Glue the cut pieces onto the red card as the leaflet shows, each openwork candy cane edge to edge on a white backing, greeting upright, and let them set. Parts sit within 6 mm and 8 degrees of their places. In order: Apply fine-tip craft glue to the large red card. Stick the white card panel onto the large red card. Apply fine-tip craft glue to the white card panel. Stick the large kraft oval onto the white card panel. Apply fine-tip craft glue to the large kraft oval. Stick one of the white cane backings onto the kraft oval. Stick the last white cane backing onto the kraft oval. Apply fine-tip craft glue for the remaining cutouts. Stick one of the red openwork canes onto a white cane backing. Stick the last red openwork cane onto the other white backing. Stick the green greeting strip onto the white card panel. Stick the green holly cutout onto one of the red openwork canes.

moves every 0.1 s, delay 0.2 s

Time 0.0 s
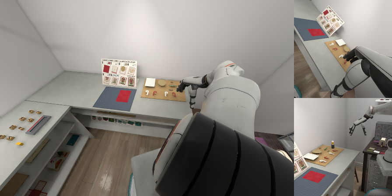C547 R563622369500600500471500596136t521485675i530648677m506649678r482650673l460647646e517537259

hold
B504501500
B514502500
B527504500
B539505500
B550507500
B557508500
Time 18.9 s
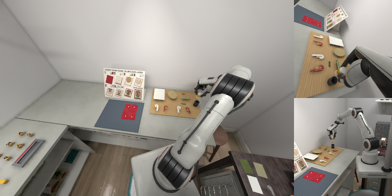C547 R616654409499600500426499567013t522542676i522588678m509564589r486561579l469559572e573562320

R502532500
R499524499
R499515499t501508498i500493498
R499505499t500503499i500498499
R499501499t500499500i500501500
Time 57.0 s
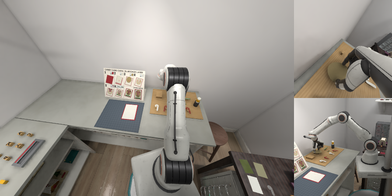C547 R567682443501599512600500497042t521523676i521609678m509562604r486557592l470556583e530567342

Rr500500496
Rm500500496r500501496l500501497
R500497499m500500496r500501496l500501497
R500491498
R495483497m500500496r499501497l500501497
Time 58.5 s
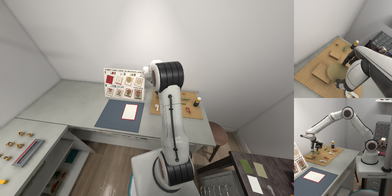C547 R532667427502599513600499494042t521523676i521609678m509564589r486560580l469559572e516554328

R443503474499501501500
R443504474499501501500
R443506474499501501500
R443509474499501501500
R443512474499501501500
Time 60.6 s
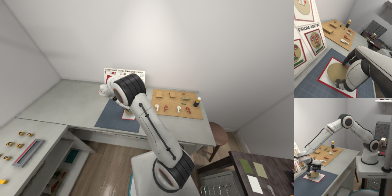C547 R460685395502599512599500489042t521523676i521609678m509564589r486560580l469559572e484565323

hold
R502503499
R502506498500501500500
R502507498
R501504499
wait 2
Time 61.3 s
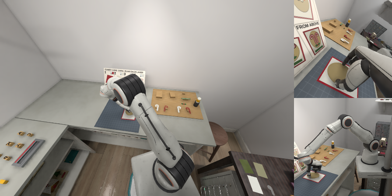C547 R461687395502599512599499488042t521523676i521609678m509564589r486560580l469559572e483566323

R501500500r499501500
Rt501504500i501496500m500499504r500500502l501499502
Rt500499500i500502500m500497510r500498509l501497508
Rt500495500i500505500m500500511r500498507l501498507
Rt500494500i500506500m500501510r500498510l501498509
Rt500494500i500505500m500500508r500499507
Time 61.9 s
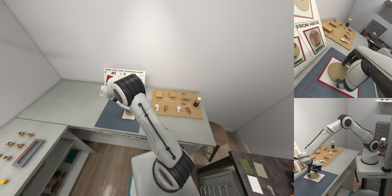C547 R460688395502599512599500488041t521523676i521610678m509561596r486558585l470557577e483566324

Rt500495500i500502500r500499504
Rt500496500r500500502l500500502
Rt500496500l500500501
hold
hold
R501494499
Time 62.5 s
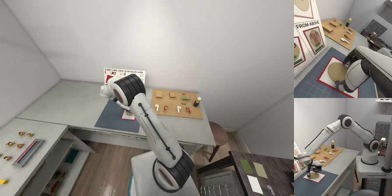C547 R461688395502599512599500488051t521516676i521616678m509562606r486557594l470555585e483566324

R503486499t500499501i500499500
R509474500500501500500t500502500
R517466501t500504500i500497500
R532462503499503500500t500509500i500492500
R546465504498504500500t500512500i500488500
R556470505498505500500t500511500i500489500
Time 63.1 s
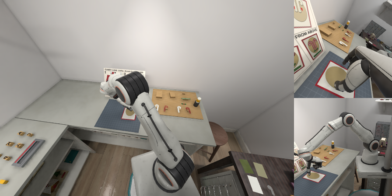C547 R464678395502599512599500487050t521517677i521614678m509562606r486557594l470555585e488560321

R561474504499505499500t500509500i500495500
R563479505499505499500t500502500i500497500
R564482505498506499500t500503500
R563485505498506499500i500495499m500500499r500500499l500500499
R564486505499506499500i500499500m500501500r499500500l501500500
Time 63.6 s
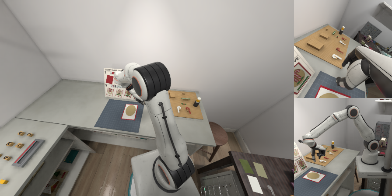C547 R490663398501599510598501480030t521531677i521603678m509561606r486557594l470555585e504549315

R565488505499505499500t500503500i500497500m500500499r500500499l500500499
R565489505499505499500t501500500i499501500m500500501r500500501l500500501
R565491505498506499500
R565492506499506499500t500499500i500501500
R564494506499505499500l501500500
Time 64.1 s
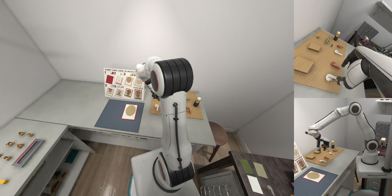C547 R527655401501600507595501470026t521533677i522600678m509561605r486557593l470555584e518545313

R565495505499505499500
R566496505499506499500
R565497505499506499500
R565498506499505499500
R565500505499505499500
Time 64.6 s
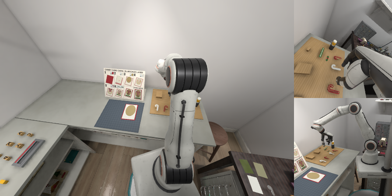C547 R562652404500600504592501460027t521532677i522601678m509561606r486557594l470555585e529546316

R566502505499505499500
R566504505499506499500
R562506505500505499500
R558508505500504499500
R548511504500504499500
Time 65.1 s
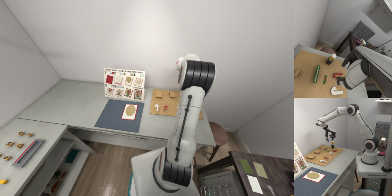C547 R597653407500600500587500451027t521532677i522601678m509561606r486557594l470555585e541552325

R535514503500503499500
R521513501
R509510500
hold
R500501499
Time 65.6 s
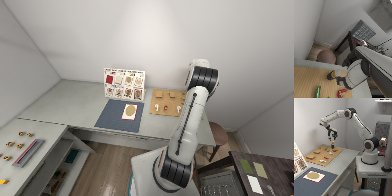C547 R619659409499600499584500446027t521532677i522601678m509561606r486557594l470555585e552562333

hold
hold
R499499499500501500500
hold
R499503499
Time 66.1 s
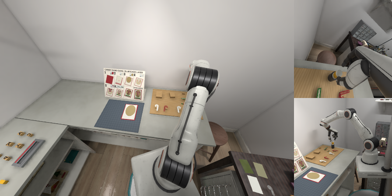C547 R620661409500600500584500446027t521532677i522601678m509561606r486557594l470555585e552562333

R499508499
R498515498
R498519498
R499516498
R499510498t500503500i500498500
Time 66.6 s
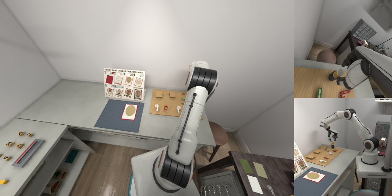C547 R620664409500600499584500445027t521532677i522601678m509561606r486557594l470555585e553563334

R499504498t500509500i500492500
Rt500512500i500488500
Rt500512500i500488500
Rt500501500i500498500r500500499
Rt500503498i500497498m500500498r500500498l500500498
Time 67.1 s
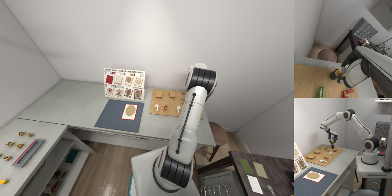C547 R620670409500600499584500445016t521540677i522594678m509561606r486557594l470555585e553565335

Rt501507497i501493497m500499495r500500496l500500496
Rt501509498i501492498r500500496l501500496
R500498499m500500495r500500496l501501496
R500492499m500500495r500500496l501501496
R499484499t501509498i501492498r500500496
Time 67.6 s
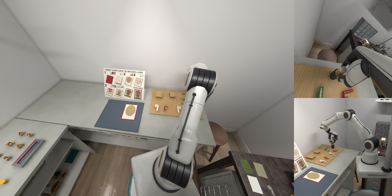C547 R620670409500600499584500445011t522543676i522590677m509561602r486557591l470556582e553565335

R499473499m500500496r500501496l500501497
R498465499i501491498m500500496r500501496l500501497
R489466498
R477471498t500509498m500500496r500501496l500501497
R460476498
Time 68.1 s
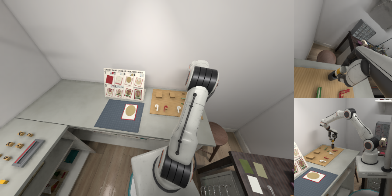C547 R619660409500600500584500445011t522544676i522590678m509561595r486558584l470557576e552562333

R445480498m500501497r499502498l500501498
R437485497
R434489497m500502498r499502499l500501499
R432492497
R433494496
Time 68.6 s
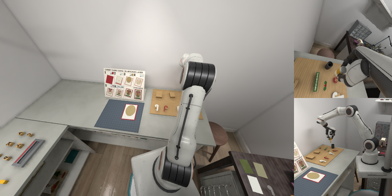C547 R597647408501600500584500445011t521544676i522590678m509562590r486559581l469559573e541553326

R433497496
R431498497
R432500497
R433502497
R432503496
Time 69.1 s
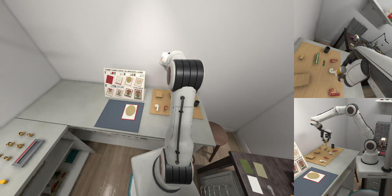C547 R564645407501600500584499445012t521544676i522590678m510564589r486560580l469560572e528549322

R432504497
R433506497
R434508497
R432509497
R434511497
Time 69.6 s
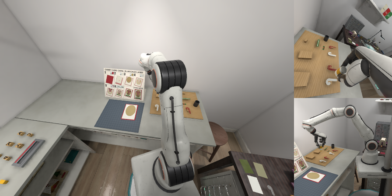C547 R524647406501600500583499445012t521544676i522590678m510564589r486560580l469560572e516551324

R434514497
R436517497
R439521497
R443525497
R456528498
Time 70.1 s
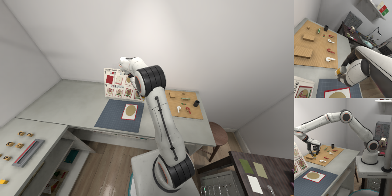C547 R491652404501600500583499445012t521544676i522590678m510564589r486560580l469560572e501560330

R470527499
R485521499
R494514500
R500507500
R501502500
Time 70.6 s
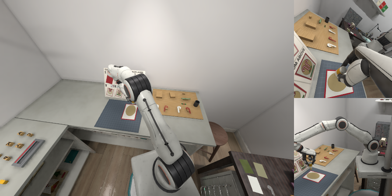C547 R467666403501600499583499445012t521544676i522590678m510564589r486560580l469560572e490572334

hold
hold
R501503499
R501507498
R501509498
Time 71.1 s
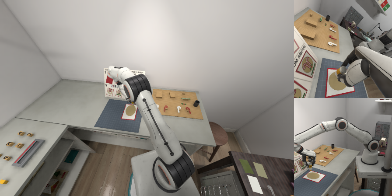C547 R466669403500600500584500445012t521544676i522590678m510564589r486560580l469560572e489573335

R501507499
R501500499
R500493497
R493493487
R487498478
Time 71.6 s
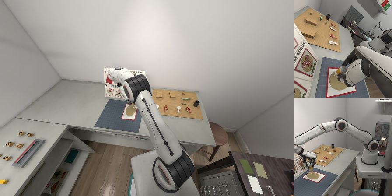C547 R466672403500600500584500445012t521544676i522590678m510564589r486560580l469560572e489573335

R490503483
R497505494
R501500500
R501494498500500500500
R500493486
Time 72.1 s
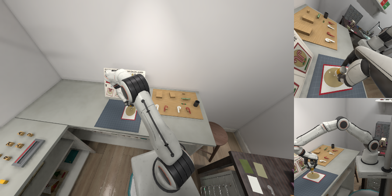C547 R462672397500600500584500445011t521544676i522590678m510564589r486560580l469560572e487571332

R499497475
R499503481
R500505493
R501501500
R500494500
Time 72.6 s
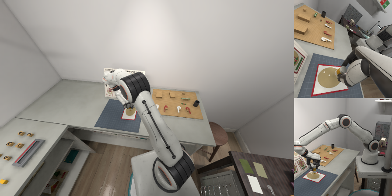C547 R461672390500600501584500445011t521544676i522590678m510564589r486560580l469560572e488566328

R493493500
R485497501
R488504501
R497507500
R501500500t502509498r500501499
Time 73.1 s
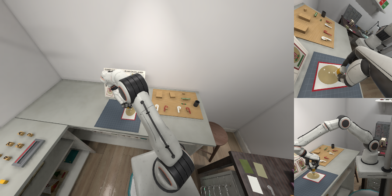C547 R457671390500600500584500445011t521544676i522590678m510564589r486560580l469560572e486568328

R502493502
R503493513
R504498523
R503504517
R502506506500500500500
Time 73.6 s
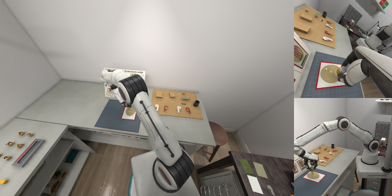C547 R457670394500600500584500445011t522544676i522590678m510564589r486561579l469560572e485570330

R501501499
R500494501
R496493513
R492498523
R494505518
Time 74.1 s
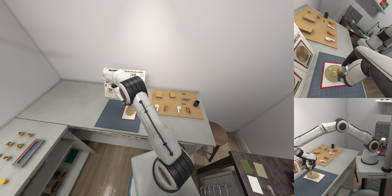C547 R457671398500600500584500445011t522544676i522590678m510564589r486561579l469560572e485574333

R498506506
R501498500
R501490499
R501491500t500509498
hold
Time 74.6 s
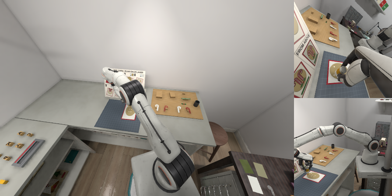C547 R455671404500600500584500445011t522544676i522590678m510564589r486561579l469560572e483582337

hold
hold
R502493500
R504486501500501500500
R514476501
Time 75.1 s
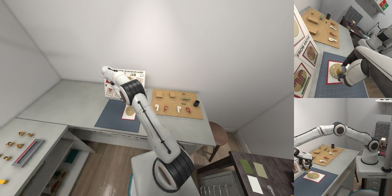C547 R455670404500600500584500445011t522544677i522590678m510564589r486561579l469560572e483581337

R528471501
R545469501
R556472500
R563477500
R566481500
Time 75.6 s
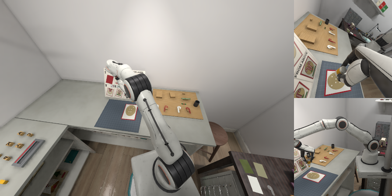C547 R469657405500600500583501445011t522544677i522590678m510564589r486561579l469560572e490571334

R566485500
R566487500
R568488501
R566491500
R567493500
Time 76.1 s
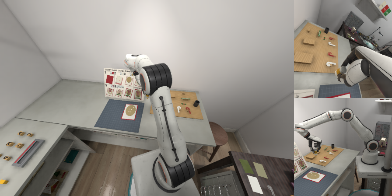C547 R504648406499600500583501445011t522544677i522590678m510564589r486561579l469560572e507556328

R568494501
R567494501
R568496500500499499500
R569497501
R567499501
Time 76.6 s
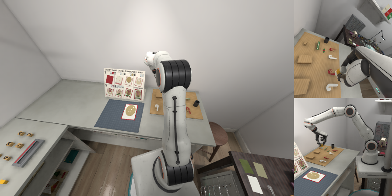C547 R536645407499600500583501445011t522544677i522590678m510564589r486561579l469560572e521550324

R566500501
R566501500t499508498
R567503500
R567505501
R566508501
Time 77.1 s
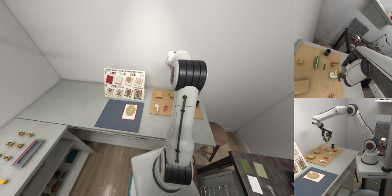C547 R572645408499600499584501445011t522544677i522590678m510564589r486561579l469560572e533550324

R566511501
R561514501
R555518500
R538523500
R523527500
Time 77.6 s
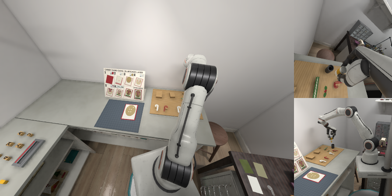C547 R610651409499600499584501445011t521544676i522590678m510564589r486561579l469560572e546557329

R510531500
R503532499
R499525499
R499515499t501506498i501493498
R499506499t500502499i500498499
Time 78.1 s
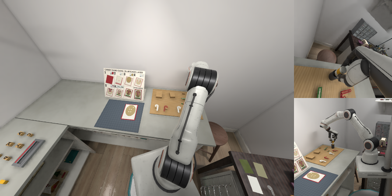C547 R620667409499600499584500445011t521544676i522590678m510564589r486561579l469560572e553564334

Rt500499500i500501500
R499498499t500499500i500502500
Rt500498500i500502500
Rt500498500i500502500
Rt500494500i500505500m500499502r500499502l500499502
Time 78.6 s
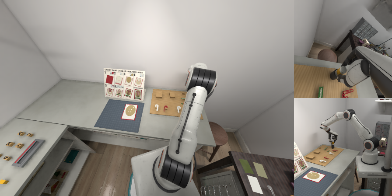C547 R620670409500600500584500445014t521542676i522592678m510564589r486561579l469560572e553565335

Rm500499508
Rm499498512r500497508l501497507
R499499498m499498510r500498506l502496506
R498499498m500500507l501498507
Rm500500503r500500503l501499505
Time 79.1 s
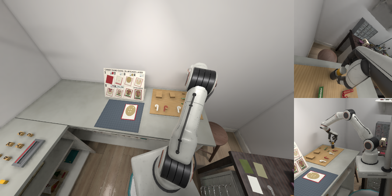C547 R620670409500600500584500445022t521536676i522597678m509561599r486558585l469557577e553565335

Ri499499500m500501503r500500503l500501504
Rm500501503r500500503l501500503
Rr500500503
R499495499t501496500i500503500r500500503
R499490499
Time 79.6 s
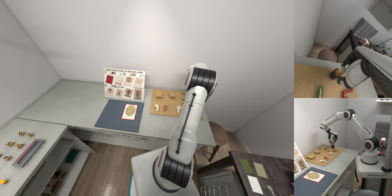C547 R619670409500600500584500445022t521536676i521597678m509562605r486558591l470555584e553564335

R499483499r500499502
R499477498500499500500
R497477498501494500500t500506500i500494500
R494485497501486500500t500512500i500488500
R491491497501479499500t500512500i500488500
